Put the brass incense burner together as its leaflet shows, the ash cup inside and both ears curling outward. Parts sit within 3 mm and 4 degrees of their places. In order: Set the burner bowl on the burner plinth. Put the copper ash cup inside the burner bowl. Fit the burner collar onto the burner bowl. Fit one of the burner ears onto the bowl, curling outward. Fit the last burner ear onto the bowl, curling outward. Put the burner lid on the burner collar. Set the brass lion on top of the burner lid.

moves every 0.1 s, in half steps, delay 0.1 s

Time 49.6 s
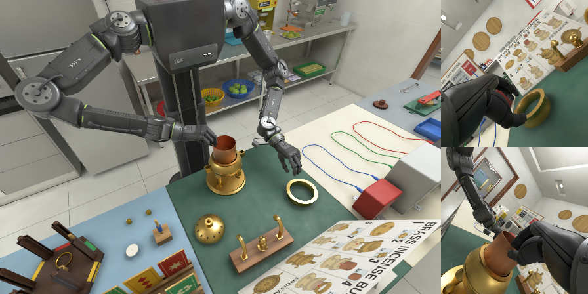C544 R491628386557582501582443500000t512536603i517548605m503546607r492534556l482532550e381572375 L565658379529582451459557571035t512484604i520437605m505437605r492466556l482467550e562610486

R498514502
R499512504
R501512504
R500512502
R500514502
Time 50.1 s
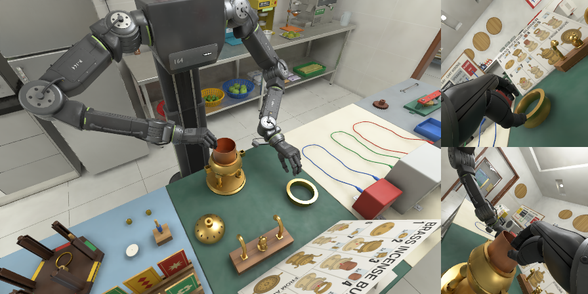C544 R491631387557582501582443500000t512536603i517548605m503546607r492534556l482532550e382575376 L565658379529582451459557571035t512484604i520437605m505437605r492466556l482467550e562610486

R498512502
R498512502
R498512502
R500512502
R501514504
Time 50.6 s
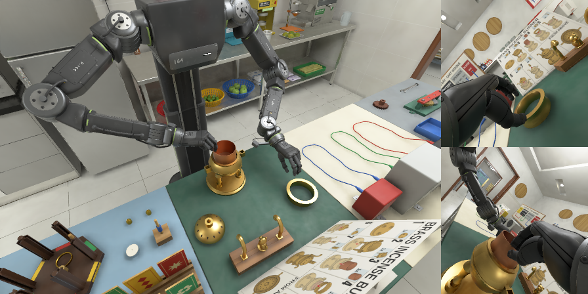C544 R491634386557582501582443500000t512536603i517548605m503546607r492534556l482532550e382577377 L565658379529582451459557571035t512484604i520437605m505437605r492466556l482467550e562610486

R499514504
R499512504
R498512502
R500512502
R500512502
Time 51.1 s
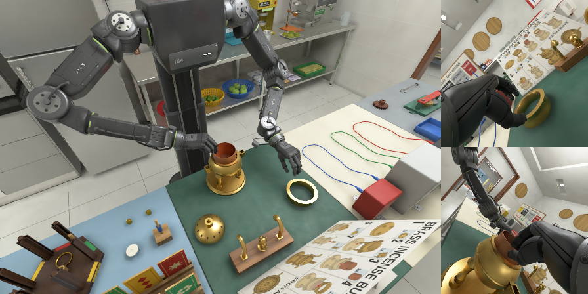C544 R491637387557582501582443500000t512536603i517548605m503546607r492534556l482532550e382579377 L565658379529582451459557571035t512484604i520437605m505437605r492466556l482467550e562610486

R498510502
R498506502
hold
hold
hold
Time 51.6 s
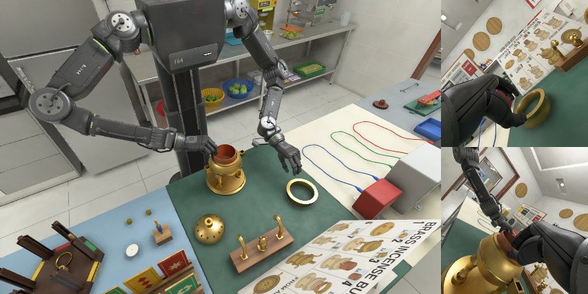C544 R491639386557582501582443500000t512536603i517549605m503546607r492534556l482532550e383580377 L565658379529582451459557571035t512484604i520437605m505437605r492466556l482467550e562610486

Rt500510496i500492497m501494497 L503520495
Rt500503499i500497499m500498499 L508540490498498500500
R497492503t500499500i500501500m500501500 L511556485
R495484503t500498500i500501500 L511560485
R493474504t500497500i500501499m500501499 L508554488
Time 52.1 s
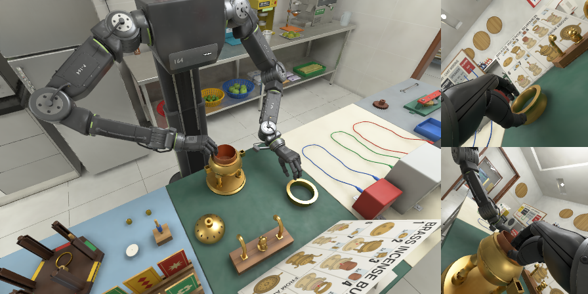C544 R491638386557582501582443500002t512535603i517551606m503549607r492534556l482532550e382579377 L566666377529582450459558570035t512485604i520437605m505437605r492466556l482467550e558612482

R488464503t500498500i499501499m499502499 L504542491
R484454503t500494501i500505500m499506499 L501526496
R482444502t500487501i501511500m500511499
R484446501t500486501i502510500m502511499 L500504500
R488452503i503505500m502507499
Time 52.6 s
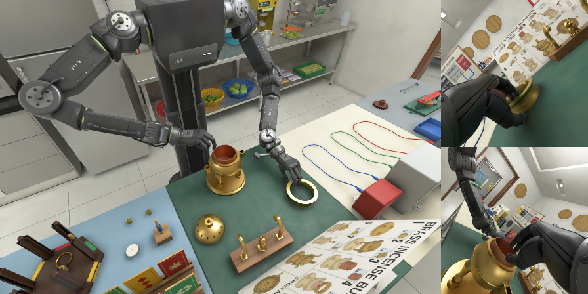C544 R488631387557582501582443500019t512526604i517558605m502557606r492534556l482532550e379575378 L567671375529582450459558570034t512483604i520437605m505437605r492466556l482467550e556614480

R493468504t500494500m502502500 Lt500502501
Lt500503501
Rm501500500
Lt500504501
Lt500505501
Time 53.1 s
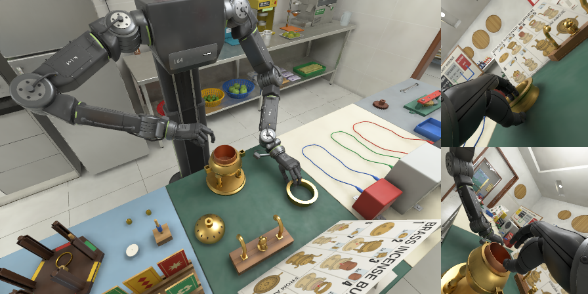C544 R487626387558582501582442500031t512518604i520561605m505561605r492534556l482532550e377571378 L567671375529582450458558570033t512482604i520437605m505437605r492466556l482467550e555614479

hold
Lt500506501
hold
R502500502
R502500500 Lt500507500
hold
Lt501508500
L500502502
hold
Lt500508501
Lt500508501
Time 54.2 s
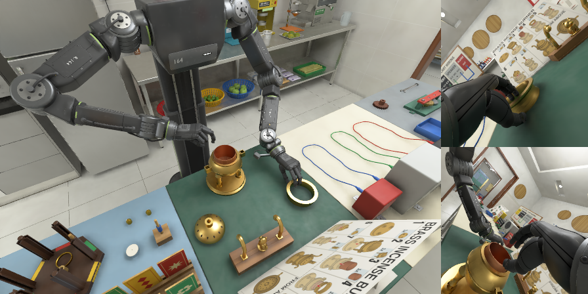C544 R487626386558582501582442500031t512518604i520561605m505561605r492534556l482532550e377571378 L567671375529582450458558570034t513483604i520437605m505437605r492466556l482467550e556614479

Lt501502500i498508501m498510501
Lt502494500i499508501m498509502
Lt502486501i499508501m499509501
Lt502488501i499508500m500509499
Lt501492500i499509500
R501498504 Li499508499m500506499
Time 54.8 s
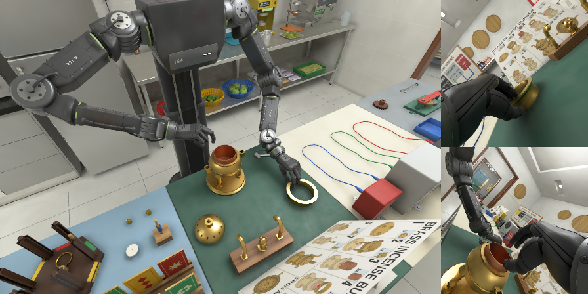C544 R487626386558582501582442500031t512518604i520561605m505561605r492534556l482532550e377571378 L567671375529582450459558570009t515471605i518449606m503450606r492466556l482467550e555614479

Li500506499m500507498
Lt500497500i500508498m500509497
Lt501494499i500507498m500509496
Lt501491499i500505498
Lt501490498m501506495
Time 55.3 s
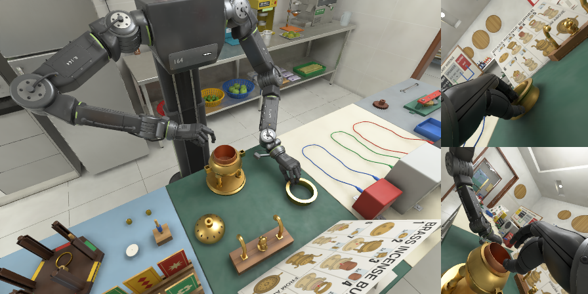C544 R487626386558582501582442500031t512518604i520561605m505561605r492534556l482532550e377571378 L567671375529582450459558570005t515472606i518454606m503454606r492466556l482467550e555614479

Lm502505495
Lm502504496
hold
hold
R516496490500498498500 L500486500
R535492480501494496500e515534503 L500474500e515490503
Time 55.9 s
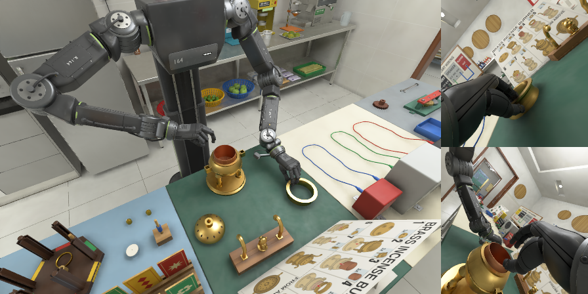C544 R487626386558582501582442500031t512518604i520561605m505561605r492534556l482532550e377571378 L567671375529582450458557571005t516470606i518453606m505453604r492466556l482467550e556614480

R545490472501490494500e511572524 L500466500
R542492468e507592541 L498464502
R534494468501494496500e510590545 L497464505
R530494467501494496500e518572533 L493466506
R530492467501494494500 L495468505
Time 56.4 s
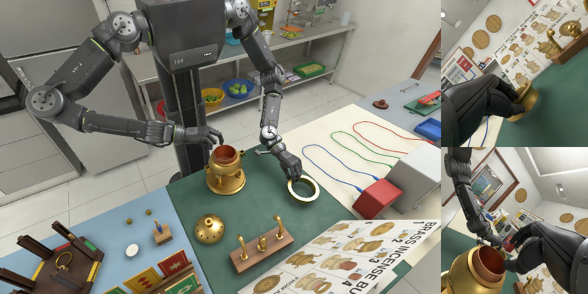C544 R495624381560580505580440504031t512518604i520561605m505561605r492534556l482532550e380585383 L567666375529582451458557571005t516471606i518452606m505453604r492466556l482467550e559612481

R540490458503498493500 L493458504500502500500
R557488442507506492500 L485436505500504500500
R566484426511520494500 L474408510500508500500
R568486417516532497500 L464386514498510500500e542468524
R558484422518536498500e555468445 L456382516498510500500e541466520
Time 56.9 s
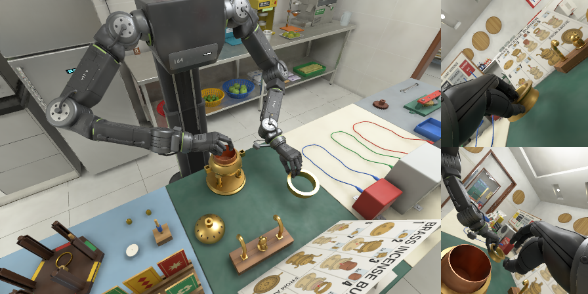C544 R505623370563577507577437499031t512518604i520561605m505561605r492534556l482532550e389591380 L564655376528582450460557572006t516471606i518452606m505453604r492466556l482467550e564608485

R544486429516536499500e542500476 L454390516498510500500e536470513
R531488436514534497500 L456404516500508498500e528474508
R524492440516534497500 L451410517500510498500
R518496441518538496500 L433410523500510498500
R514500442521542495500 L412412530500512500500
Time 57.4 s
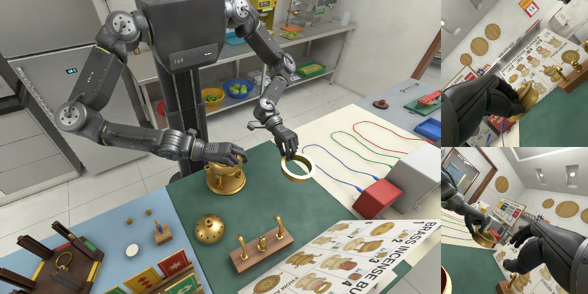C544 R513621356565576501574438475031t512518604i520561605m505561605r492534556l482532550e397597381 L555635379525582449464557574006t516471606i518452606m505454604r492466556l482467550e570603487

R510502443523544495500 L393424534500512500500m497499502
R506502443525546494500 L378444539500512500500m497499503e479522488
R504504442525548494500 L368466541500512500500m497500503e464534485
R502504442525548494500 L362482543498512500500m498502501e443548490
R500506445525548492500 L360490545498512500500m501506497e413566505
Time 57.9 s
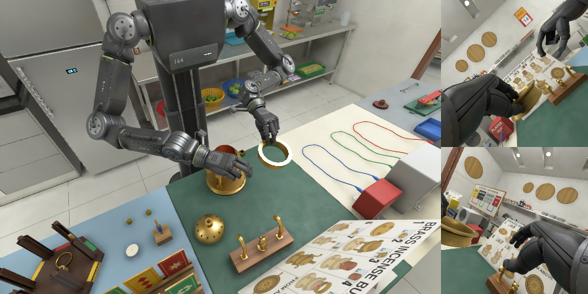C544 R516621346567575496562441448031t512518604i520561605m505561605r492534556l482532550e405609391 L537623385521583448470556577008t516471606i519451606m501450608r492466556l482467550e567605486

R499508447525546492500 L362494545498510500500e384578523
R497510449525546492500 L366496544500510500500e363578540
R495512450525546494500 L378500539500510500500e358568552
R494514452525546494500e573524543 L397510535500510500500e371550555
R492516455525546492500e565516533 L422520527500508500500e404530548
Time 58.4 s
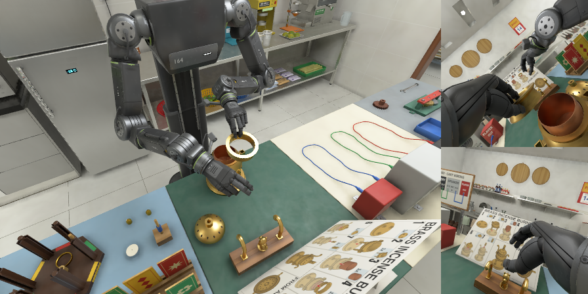C544 R515623335568573489540451423031t512518604i520561605m505561605r492534556l482532550e419618403 L510623393517583447475556579007t516471606i519451606m502452607r492466556l482467550e546619490

R491518457525546492500e557510526 L449528517
R489520459525546491500e552506521 L472530510
R487522460523546491500e549502518
R485524460523546491500e546500514 L495510505
R480528457523546493500e544496507
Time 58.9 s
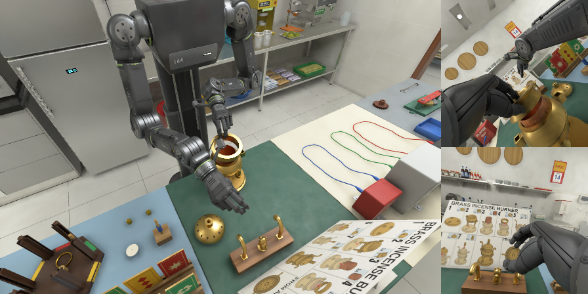C544 R513628325567572481509466406031t512518604i520561605m505561605r492534556l482532550e431621408 L500628396515583446478556580007t516471606i519451606m502453607r492466556l482467550e533623497

R478532458523546493500e543494501
R478534458523546493500e542492495 L498498502
R484534463523544491500e541490491
R489532468523544491500e541488489
R492530473523544491500e540486485
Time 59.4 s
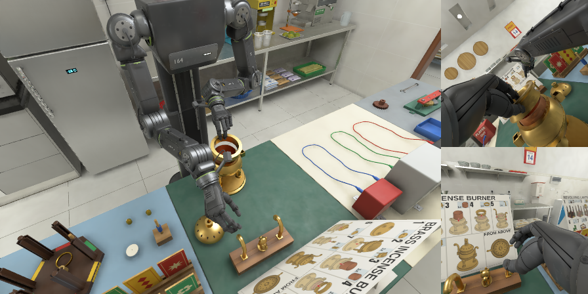C544 R509634317564572474482481404031t512518604i520561605m505561605r492534556l482532550e437620408 L499628396515583446478556580006t516471606i519451606m502453607r492466556l482467550e533623497

R496528480523542493500e537484484
R499524486521538493500e533484482
R503520493517532494500e527484484
R503514495512524497500e519488486
Re512492489
